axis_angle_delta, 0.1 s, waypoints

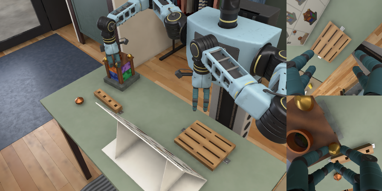R 278 -484 165, 2 0 -100, 36 93 1, 19, tips 18 -17 130, 19 18 131, -19 5 127, -19 -7 127. L 252 51 251, 0 0 -100, -78 -63 0, 79, tips 19 48 131, 19 -48 131, -19 -48 131, -19 48 131. Base. Camera 802 453 895, -44 -60 -67, -75 65 -10

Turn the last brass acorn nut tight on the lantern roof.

right position: 0.0 0.0 0.2; rotation: -0.92 -0.28 0.29 0.4; gripper: 3.2; thumb: 0.0 -0.8 0.0; index: 0.0 0.7 -0.1; middle: 0.0 1.5 0.2; ring: 0.0 -1.3 0.2
left position: 0.0 0.1 0.0; rotation: 0.80 0.49 0.34 0.8; gripper: 7.9; thumb: 0.0 0.0 0.0; index: 0.0 0.0 0.0; middle: 0.0 -0.1 0.0; ring: 0.0 0.1 0.0
base: 0.0 0.0 0.0
